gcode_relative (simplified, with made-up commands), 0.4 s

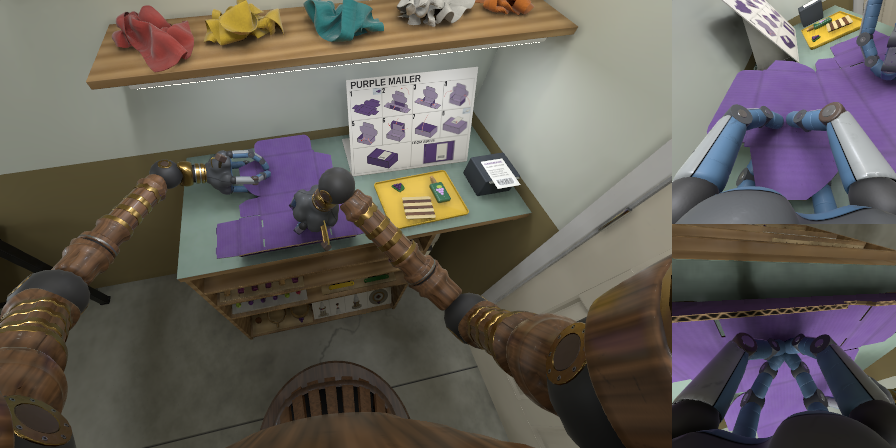R 614 22 879, 31 31 -90, 54 72 43, 1, tips 0 -8 174, 10 1 176, 0 12 176, -11 1 175. L 796 134 918, 21 -93 -31, -89 -32 33, 16, tips 0 18 174, 15 0 172, 0 -17 173, -17 -1 174. Base. Head -7 57. Camera 105 -8 1644, 53 -7 -84, -13 -99 0

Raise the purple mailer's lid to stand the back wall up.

T1 G91 G1 X-6.4 Y-2.0 Z-2.0 A0.0 B0.0 C-0.2 S0.0
T1 M100 (thumb) 0.0 -2.2 1.1
T1 M100 (index) 3.1 -0.1 2.3
T1 M100 (middle) -0.2 3.7 3.0
T1 M100 (ring) -3.0 0.3 2.6
T2 G91 G1 X-20.9 Y-4.2 Z8.3 A-0.1 B-0.4 C-3.0 S61.7
T2 M100 (thumb) 0.0 15.4 2.4
T2 M100 (index) 18.3 0.2 3.7
T2 M100 (middle) 0.3 -24.7 5.2
T2 M100 (ring) -26.5 0.9 5.5
